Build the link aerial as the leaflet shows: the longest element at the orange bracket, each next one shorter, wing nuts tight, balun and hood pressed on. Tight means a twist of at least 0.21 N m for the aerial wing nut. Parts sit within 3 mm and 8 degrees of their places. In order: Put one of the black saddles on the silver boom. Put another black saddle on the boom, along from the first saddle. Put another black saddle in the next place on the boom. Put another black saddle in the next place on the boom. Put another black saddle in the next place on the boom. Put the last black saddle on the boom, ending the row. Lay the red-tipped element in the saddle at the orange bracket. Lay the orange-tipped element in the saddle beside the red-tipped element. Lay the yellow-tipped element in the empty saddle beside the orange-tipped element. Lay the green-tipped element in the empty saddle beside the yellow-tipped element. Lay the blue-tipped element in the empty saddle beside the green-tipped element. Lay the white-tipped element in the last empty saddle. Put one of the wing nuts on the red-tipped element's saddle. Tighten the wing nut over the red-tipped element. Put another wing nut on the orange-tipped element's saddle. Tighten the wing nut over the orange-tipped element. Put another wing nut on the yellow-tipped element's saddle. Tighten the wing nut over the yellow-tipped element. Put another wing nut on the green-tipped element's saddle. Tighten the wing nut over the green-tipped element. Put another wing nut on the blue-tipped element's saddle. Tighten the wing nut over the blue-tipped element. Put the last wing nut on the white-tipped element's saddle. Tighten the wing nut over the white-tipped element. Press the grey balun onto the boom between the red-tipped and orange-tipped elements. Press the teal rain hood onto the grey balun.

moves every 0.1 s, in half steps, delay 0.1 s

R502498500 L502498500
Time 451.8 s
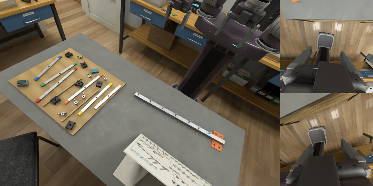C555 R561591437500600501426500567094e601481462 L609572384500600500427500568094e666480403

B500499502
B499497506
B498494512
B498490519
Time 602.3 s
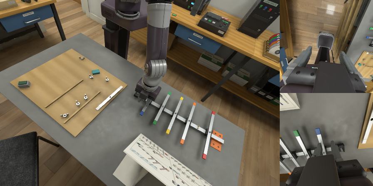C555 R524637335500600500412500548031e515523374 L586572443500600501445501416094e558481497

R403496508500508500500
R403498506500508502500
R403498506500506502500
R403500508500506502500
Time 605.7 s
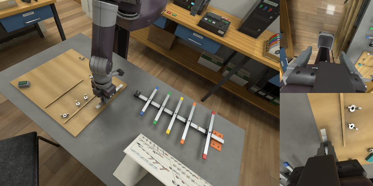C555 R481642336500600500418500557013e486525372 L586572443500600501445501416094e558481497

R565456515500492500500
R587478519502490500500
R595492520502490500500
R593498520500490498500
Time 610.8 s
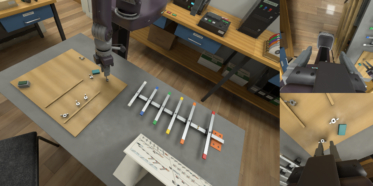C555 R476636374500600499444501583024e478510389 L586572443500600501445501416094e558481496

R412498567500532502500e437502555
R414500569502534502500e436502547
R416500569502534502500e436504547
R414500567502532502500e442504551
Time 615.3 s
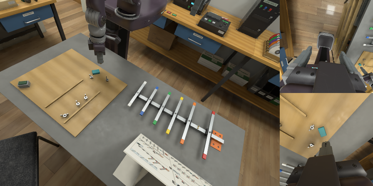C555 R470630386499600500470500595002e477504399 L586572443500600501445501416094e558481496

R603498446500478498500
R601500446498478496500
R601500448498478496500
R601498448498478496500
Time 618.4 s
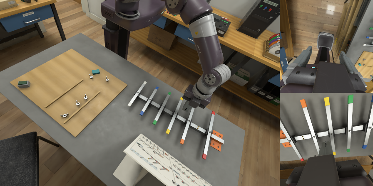C555 R574630326500600500411500546002e540538376 L586572443500600501445501416094e558481497

B513500500
B527500500
B539500500
B548501500
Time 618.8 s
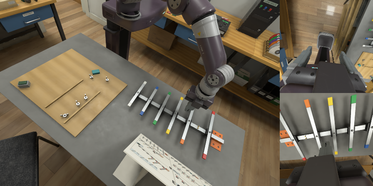C555 R578630324501600500411501546002e545538372 L590572440501600500445501416094e563481493

B552501500
B552500500
B546500500
B537501500
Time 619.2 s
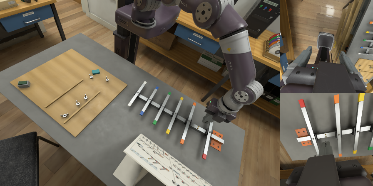C555 R598631311499600500411499546002e563538361 L611573427500600501445501416094e581481482

B525500500
B511500500
hold
hold
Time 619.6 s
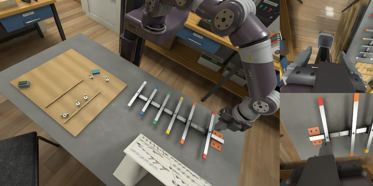C555 R608631305500600500411500546002e573537355 L620573421500600501445501416094e590481476

hold
hold
hold
hold
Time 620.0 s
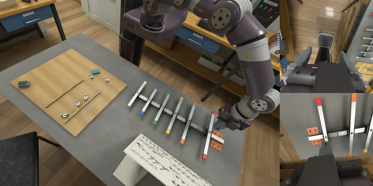C555 R607630305500600500411500546002e573538355 L619572422500600501445501416094e590481476

hold
hold
hold
R500504504
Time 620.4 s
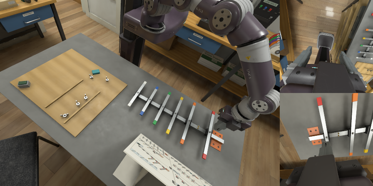C555 R607630305500600500411500546002e573538355 L619572422500600501445501416094e590481476

R500512504
R500514504
R498514504
R498508504
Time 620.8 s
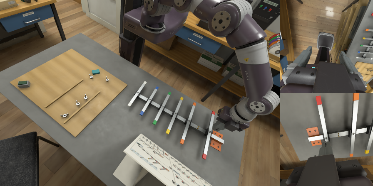C555 R607633305500600500411500546002e573539355 L619572422500600501445501416094e591481476

R500502502
hold
hold
hold
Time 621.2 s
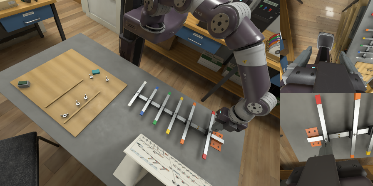C555 R607634306500600500411500546002e573540354 L619572422500600501445501416094e590481476

hold
R498498502
R494500498
R492500495
R493502493
R494502496
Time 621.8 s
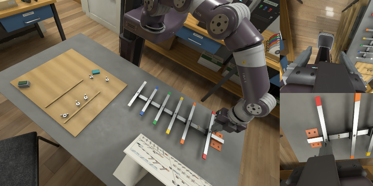C555 R606635305500600500411500546002e573541354 L619572422500600501445501416094e590481476

R498504500
R500504502
R500506502
R500506502
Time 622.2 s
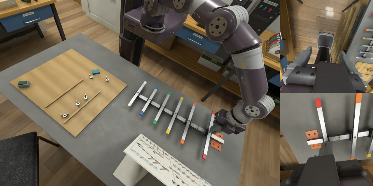C555 R606636304500600500411500546002e572542353 L619572422500600501445501416094e590481476

R498506502
R498504504
hold
R500498504
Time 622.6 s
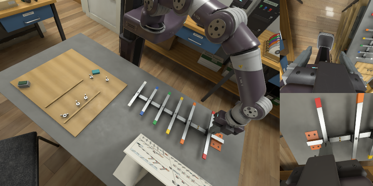C555 R606638304500600500411500546002e573543353 L619572422500600501445501416094e590481476

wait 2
R500498504
R500500504
R500502504
R500502504
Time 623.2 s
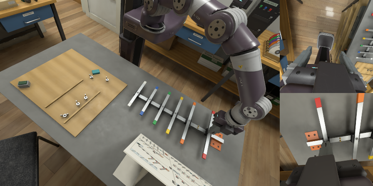C555 R606638304499600500411500546002e573544353 L619572422500600501445501416094e590481476

hold
hold
R500504502500506498500
R500502502502540498500
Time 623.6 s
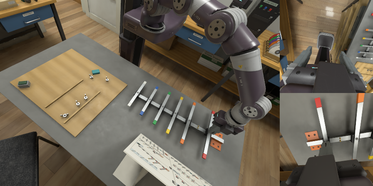C555 R606638304499600499411500546002e573544353 L619572422500600501445501416094e591481476

R500502502502574498500
R500502502502592498500
R500502502502594498500
R500502502500594498500
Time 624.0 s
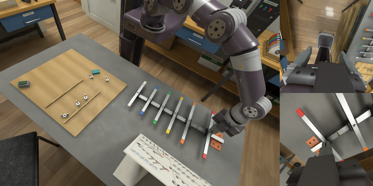C555 R606638304499600500441500581002e573544353 L619572422500600501445501416094e591481476

R500502502500596498500
R500500502500596498500
R500500502500594498500
R500500502500594498500
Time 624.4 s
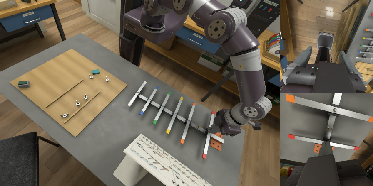C555 R606638304499600500517500599002e573544353 L619572422500600501445501416094e591481476

R500500500500588498536
R500500500500556498500
hold
hold
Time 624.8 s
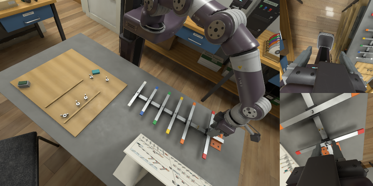C555 R606639304500600500563500578038e573544353 L619572422500600501445501416094e591481476

R500496502498494500500
R500496504498456500500
R500496504500414500500
R498496504500396500500
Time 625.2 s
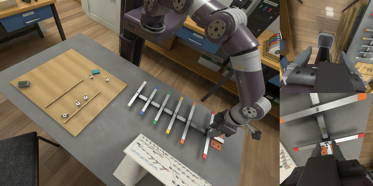C555 R606639304500600500543500590038e573544353 L619572422500600501445501416094e590481476

R498496502498392500500
R500496502498394500500
R500498504500394500500
R500498504500394500500
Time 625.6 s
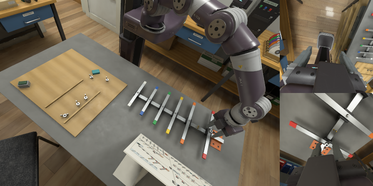C555 R606638304500600500464500593038e573544353 L619572422500600501445501416094e590481476

R498496502498392500500
R498496502498392500500
R500498504500392500500
R500498504500394500500
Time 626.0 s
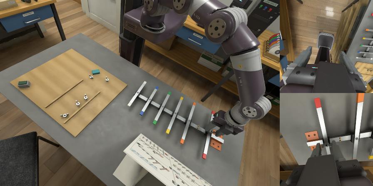C555 R606638304500600500407500537038e573543353 L619572422500600501445501416094e590481476

R500496502498394500500
R498496502498392500500
R498498504498392502500
R500498504498392502500
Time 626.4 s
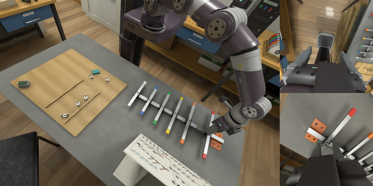C555 R606638304500600500409500458038e572543353 L619572422500600501445501416094e590481476

R500496502498394500500
R500496502500394500500
R498496504500392500500
R500496504498392500500
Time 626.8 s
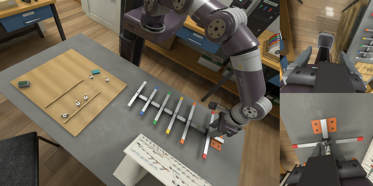C555 R606638304500600500469500405038e573544353 L619572422500600501445501416094e590481476

R500496502498392500500
R500498502498392500500
R500498502498392500500
R500496502498394500500
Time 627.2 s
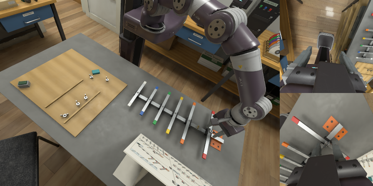C555 R606638304500600500539500408038e573544353 L619572422500600501445501416094e590481476

R498496502498392500500
R498496502498394500500
R500496504498392500500
R500496504498392500500
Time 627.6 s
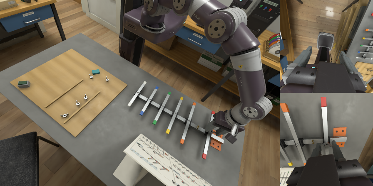C555 R606638304500600500597500475038e572544353 L619572422500600501445501416094e590481476

R500498502498400500500
R500498502498440500500
R500498504500480500500
hold
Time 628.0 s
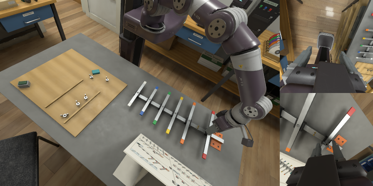C555 R606638304500600500595500533038e573543353 L619572422500600501445501416094e590481476

R498496502500500500462
R498496502
hold
hold
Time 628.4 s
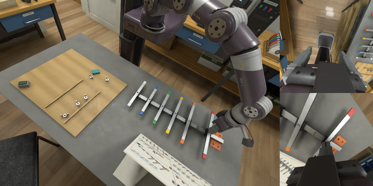C555 R605638304500600500594500533003e573543353 L619572422500600501445501416094e590481476

hold
hold
R500498504500546500500
R500498504500592500500
R500498502500606500500
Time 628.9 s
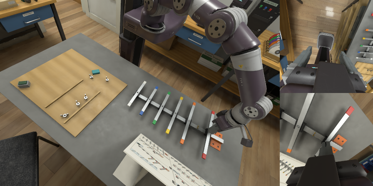C555 R605638304500600500598500519002e573543353 L619572422500600501445501416094e590481476

R500498502500606500500
R500498502500608498500
R502498502500608498500
R502498502502608500500
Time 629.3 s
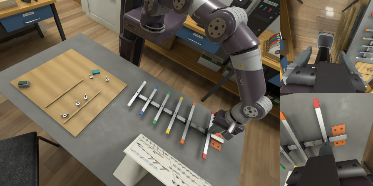C555 R605638304500600500587500451002e573543353 L619572422500600501445501416094e590481476

R502498502502608500500
R500498502500608498500
R500498502500608498500
R500498502502608498500
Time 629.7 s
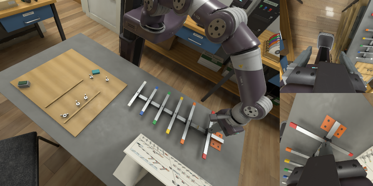C555 R605638304499600500513500401002e573543353 L619572422500600501445501416094e591481476

R502498502502608498500
R502498502500608498500
R500498502500606498500
R500498502500608498500
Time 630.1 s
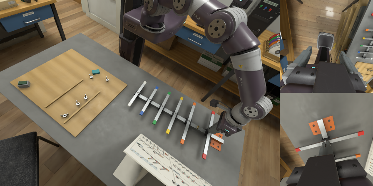C555 R605638304500600500437500423002e573543353 L619572422500600501445501416094e590481476

R500498502500608500500
R500498502500610500500
R500498502500608498500
R500498502500606498500
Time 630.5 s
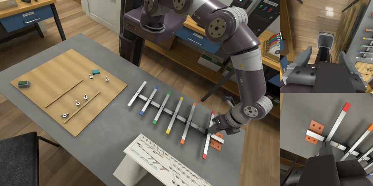C555 R606638304499600500400499494002e573543353 L619572422500600501445501416094e590481476

R500498502502608500500
R500498502502608500500
R500498502500608498500
R498498502500606498500
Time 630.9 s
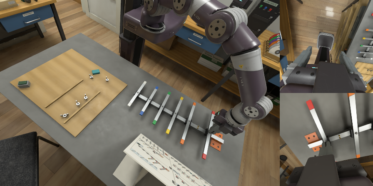C555 R606638304499600500428499569002e573544353 L619572422500600501445501416094e590481476

R498498502502608498500
R498498502502610498500
R498498504500608498500
R498498504500608498500
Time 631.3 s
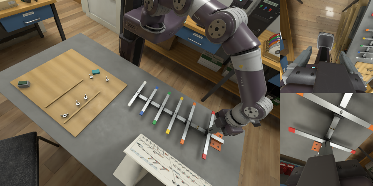C555 R606638304499600500501500600002e573544353 L619572422500600501445501416094e590481476

R500498504500600498536
R500498502500562500500
R500496502500522500500
hold
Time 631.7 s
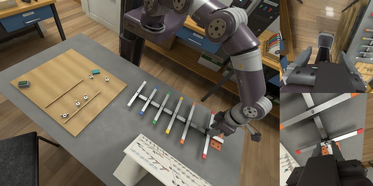C555 R605638304499600500563500578038e573543353 L619572422500600501445501416094e590481476

R500498502498492498500
R500498502498454500500
R500496504498414500500
R500496504498394500500
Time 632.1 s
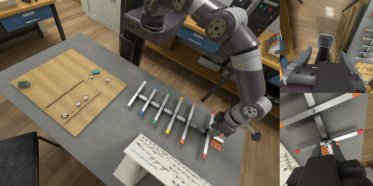C555 R606638304500600500553500585038e573543353 L619572422500600501445501416094e590481476

R500498502500392500500
R500498502500394500500
R498498502498392500500
R498496502498392500500
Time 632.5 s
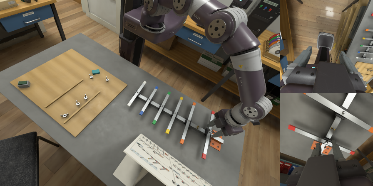C555 R606638304500600500475500597038e573543353 L619572422500600501445501416094e590481476

R500496504500392500500
R500498504500394500500
R500498504498394500500
R500498502498392500500
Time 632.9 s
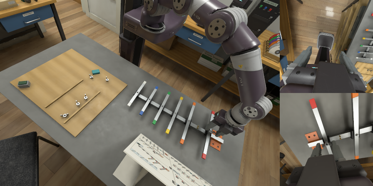C555 R606638304500600500412500548038e573543353 L619572422500600501445501416094e590481476

R500498502498392500500
R498498504498394500500
R498496504498394502500
R500496502498392502500
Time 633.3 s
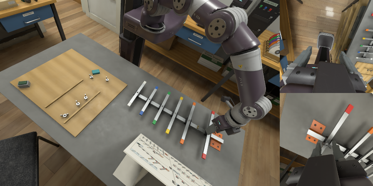C555 R606638304501600500405500469038e572543353 L619572422500600501445501416094e590481476

R500498502500392500500
R500498504500394500500
R498498502498394500500
R498496502498392500500
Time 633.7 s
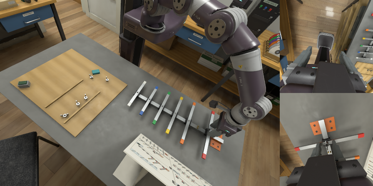C555 R606638304500600500458500409038e573543353 L619572422500600501445501416094e590481476

R500496504498392500500
R500498504498394500500
R500498502498392502500
R500498502498392500500
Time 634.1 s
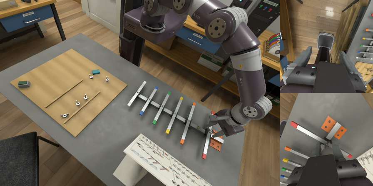C555 R606638304500600500537500407038e572543353 L619572422500600501445501416094e590481476

R500498502498392500500
R498496502498394500500
R500496504498394500500
R500498504498392500500
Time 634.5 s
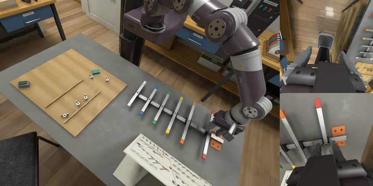C555 R606638304500600500593500464038e573543353 L619572422500600501445501416094e590481476

R500498504498400500500
R498498502500440500500
R498496502500480500500
hold
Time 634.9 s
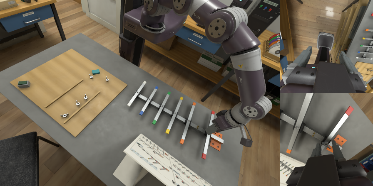C555 R606638304500600500595500530038e573543353 L619572422500600501445501416094e590481476

R500498502500500500462
R500498504
hold
hold
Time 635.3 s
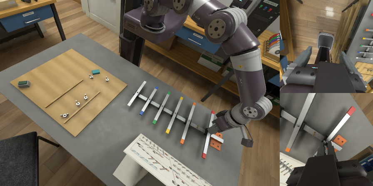C555 R606638304500600500595500531003e573544353 L619572422500600501445501416094e590481476

hold
hold
R500496502500546500500
R500496502500590500500
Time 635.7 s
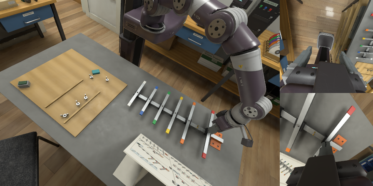C555 R606638304500600500596500527002e573543353 L619572422500600501445501416094e590481476

R500496502500606500500
R500496504500606500500
R502496504502608498500
R502496502502608498500
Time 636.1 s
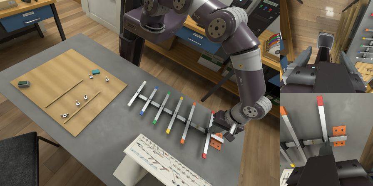C555 R605638304500600499591500459002e573543353 L619572422500600501445501416094e590481476

R500496502502608498500
R500496502500608500500
R500496502500606500500
R500496502500608498500
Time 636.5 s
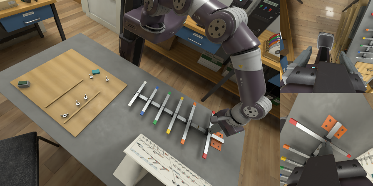C555 R606638304499600499522500402002e573543353 L619572422500600501445501416094e590481476

R500496502502608498500
R500496502500608498500
R500496502500608498500
R500496502500606498500
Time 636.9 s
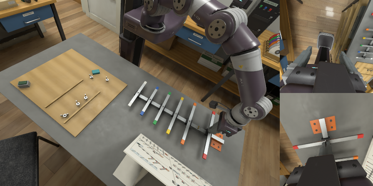C555 R605638304499600500444499417002e573544353 L619572422500600501445501416094e590481476

R500496502500606498500
R500496502500608498500
R500496504500608498500
R500496504500608500500
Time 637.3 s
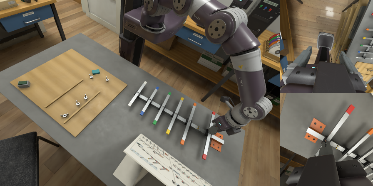C555 R606638304500600500401500484002e573544353 L619572422500600501445501416094e590481476

R498496504500608500500
R498496504500608500500
R498496504500608498500
R500496504502608498500
